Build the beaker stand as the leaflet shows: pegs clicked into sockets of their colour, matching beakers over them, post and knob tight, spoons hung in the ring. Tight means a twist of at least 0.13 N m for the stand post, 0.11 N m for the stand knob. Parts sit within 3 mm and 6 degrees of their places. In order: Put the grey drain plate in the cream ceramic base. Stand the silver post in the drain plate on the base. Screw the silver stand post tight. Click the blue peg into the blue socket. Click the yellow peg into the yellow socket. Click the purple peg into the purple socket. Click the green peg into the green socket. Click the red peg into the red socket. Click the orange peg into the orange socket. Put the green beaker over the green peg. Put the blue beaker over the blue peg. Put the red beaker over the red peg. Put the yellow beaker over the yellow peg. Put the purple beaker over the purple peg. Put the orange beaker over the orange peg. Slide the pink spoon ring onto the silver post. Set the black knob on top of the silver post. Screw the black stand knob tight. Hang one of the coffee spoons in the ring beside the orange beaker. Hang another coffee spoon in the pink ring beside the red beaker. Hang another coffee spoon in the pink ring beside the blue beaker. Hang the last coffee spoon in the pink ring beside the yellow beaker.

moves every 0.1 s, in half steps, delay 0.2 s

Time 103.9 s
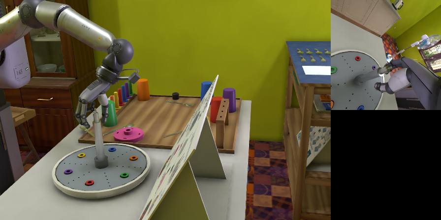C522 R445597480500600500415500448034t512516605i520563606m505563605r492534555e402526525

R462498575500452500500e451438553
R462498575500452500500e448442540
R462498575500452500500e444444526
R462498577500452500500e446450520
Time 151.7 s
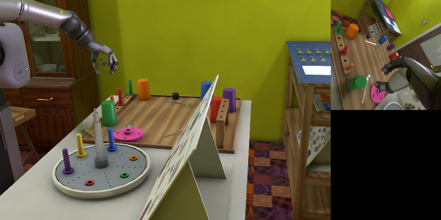C522 R442583560500600499596500527029t513518604i520561606m505560605r492534555e378517494

R518528633502450500500e575530576
R520530633502452500500e573538581
R520530633500452500500e569548583
R520530631500452500500e566558585
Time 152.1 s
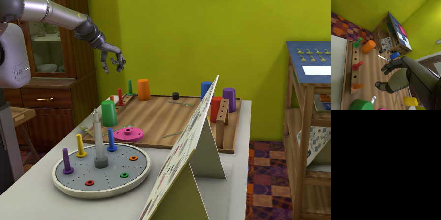C522 R445588582500600499585501553029t513518604i520561606m505560605r492534555e391521507

R518528631502452500500e560566588
R518528631502452498500e554574591
R518530629502452498500e546582596
R514538615502454498500
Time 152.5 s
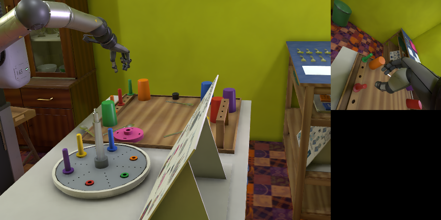C522 R449593604499600499567501574029t513518604i520561606m505560605r492534555e403530521

R512546595502456500500
R507546562502464500500
R504540534500474500500
R501526514500486498500
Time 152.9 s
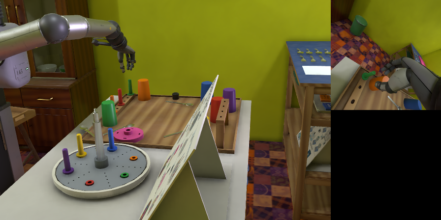C522 R452600623500600500544501590029t513518604i520561606m505560605r492534555e410543537

hold
hold
hold
hold
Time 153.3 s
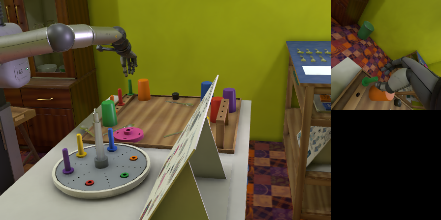C522 R453605628500600500534500594029t513518604i520561606m505560605r492534555e411550542

hold
hold
R498498498
hold
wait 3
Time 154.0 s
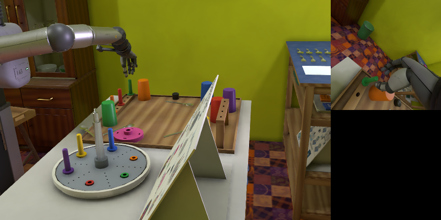C522 R453605628500600500534500594029t513518604i520561606m505560605r492534555e411550541

R498506500
R498516500500498500500
R496534500
R496550500
R496560500e504538504
R498562500e502538502
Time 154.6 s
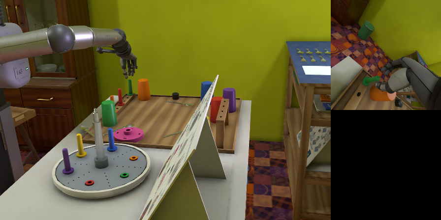C522 R453607627500600500533500594029t513518604i520561606m505560605r492534555e411551541

R498552500
R500536500
R498520500
hold
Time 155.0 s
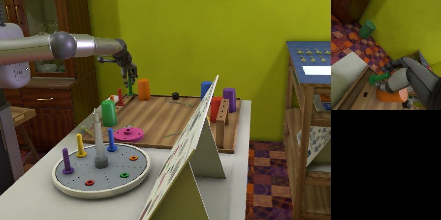C522 R453617627500600500533500594029t513518604i520561606m505560605r492534555e412557542

hold
hold
hold
Rt500509500i498496500m498496501
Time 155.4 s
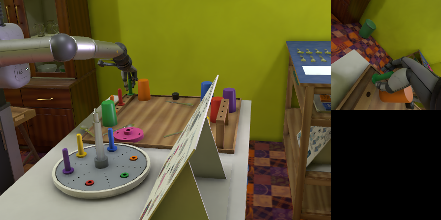C522 R453620627500600500533500594029t513518604i520561606m505560605r492534555e412558542

hold
Rt501509500m498496501
Ri500496500m499495500
Ri500496500m500494499
Rt500501500i500496500m500494499
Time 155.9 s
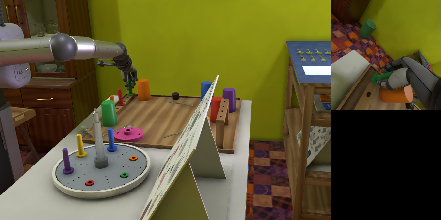C522 R453620627500600500533500594017t513527605i518557606m503556606r492534555e412558542

Ri500496500m500495499
Ri499495500m500495499
Rm500494499
Rt499502500m500493498
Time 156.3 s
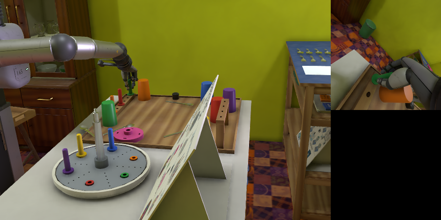C522 R453620627500600500533500594011t514528605i518552606m503551606r492534555e412558542

Rt499503499m501493497
Rt499505498i501500499m501495497
Rt499507498m501497498
hold
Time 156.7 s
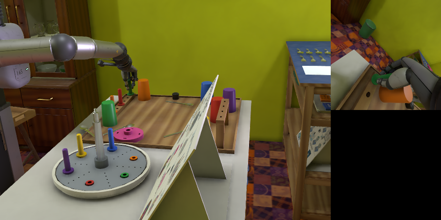C522 R453620628500600500533500594009t514526605i517549606m503548605r492534555e412558542

R500492500
R500478500
R500450500
R498418500
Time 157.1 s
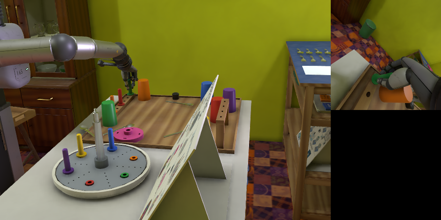C522 R453620627500600500533500594009t514528605i518550605m504549605r492534555e412558542

R498394496
R499382492e494448485
R499394474500504502500
R502418445500508502500
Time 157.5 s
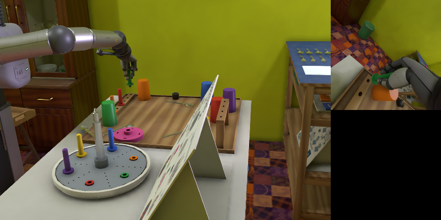C522 R453606627500600500533500594009t514528605i518550605m504549605r492534555e411552541

R507448415500512500500
R508474388500516500500
R510490372500518500500e478482388
R510496366500520500500e471490384
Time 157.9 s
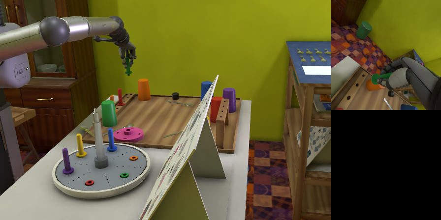C522 R454593618500600500538500593009t514528605i518550605m504549605r492534555e410544533

R510498364500520500500
R510498364500520500500
R510500364500520502500
R510500364498520502500e452506407
